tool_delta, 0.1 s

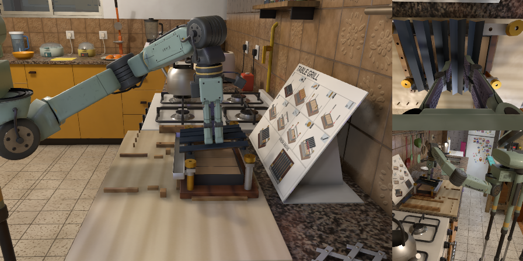R 46 279 753, 9 100 1, 4 0 -100, 25. Base. Camera 401, 0 34 94, 100 -1 0

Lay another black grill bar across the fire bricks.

R499500506500500500489 B500500500
